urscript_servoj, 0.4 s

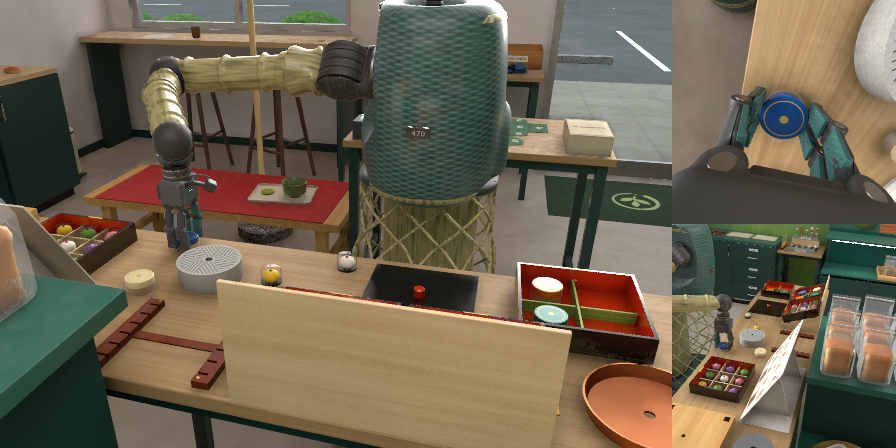R joints 132 95 38 129 -99 -85 -56, 480 -495 872, -1 0 -100, 100 3 -1, 55. Torso joints 644. Base. Camera 1548 201 1460, -87 -27 -42, -29 96 -1
servoj([2.3044, 1.6556, 0.6669, 2.2433, -1.7213, -1.4824, -0.9766])
rq_move(130)
set_torso([0.644])
set_base([0.000, 0.000, 0.0000])

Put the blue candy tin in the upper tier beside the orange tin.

servoj([2.3268, 1.6592, 0.6993, 2.2557, -1.6899, -1.5285, -0.9711])
rq_move(139)
set_base([0.000, 0.000, -0.0002])
